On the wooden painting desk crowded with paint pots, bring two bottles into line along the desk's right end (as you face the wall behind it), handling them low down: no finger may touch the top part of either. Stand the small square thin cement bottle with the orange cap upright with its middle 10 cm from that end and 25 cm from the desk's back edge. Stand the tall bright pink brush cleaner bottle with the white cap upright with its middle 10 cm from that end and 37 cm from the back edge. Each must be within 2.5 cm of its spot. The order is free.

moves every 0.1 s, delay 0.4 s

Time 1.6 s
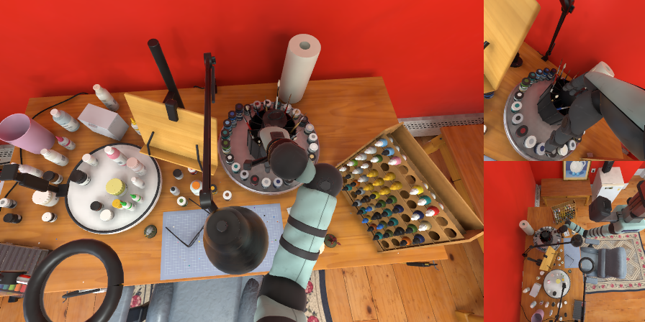C569 R516659323500600500493500600096t515488623i526605624m505606625r484606622l460602603e518633231

hold
R502492500503500499500
R504480501507501499500
R512472498510502500500
R523469494513504502500
R535472488513507504500
R542477482512510507500
R544481479511512509500
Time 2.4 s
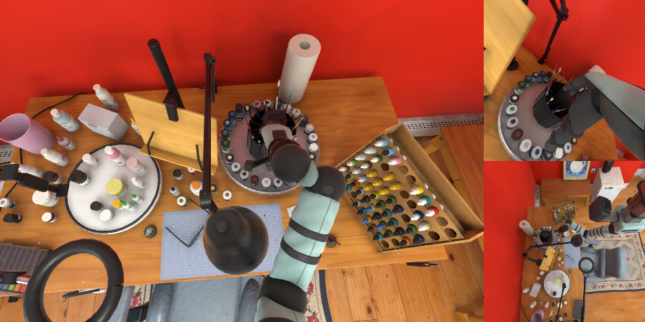C569 R517653323501600507494493600096t515488623i526605624m505606625r484606622l460602603e518634230

R542483477511512509500
R539485476510513508500
R535489474508514508500
R531492473507515508500
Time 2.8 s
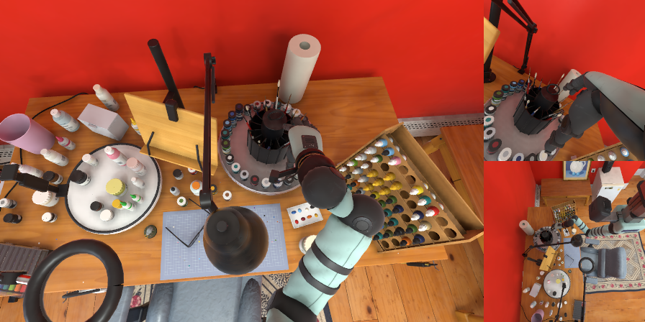C569 R533641318496596526507474596096t515488623i526605624m505606625r484606622l460602603e523636223

R528494472506516508500
R524497472506516508500
R521498473506515508500
R519499473505515508500
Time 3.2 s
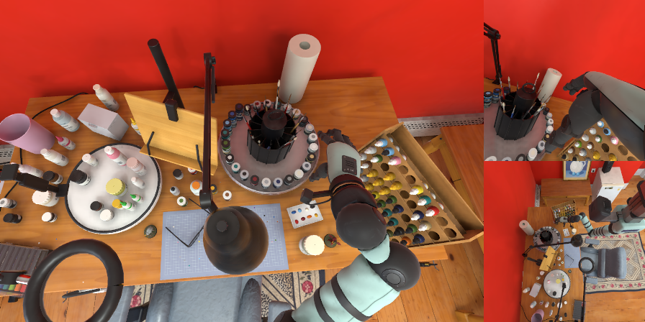C569 R549635307491591541530463588096t515488623i526605624m505606625r484606622l460602603e524639211

R518499473505516508500
R517500473506516508500
R516500474506515508500
R516499474506515508500
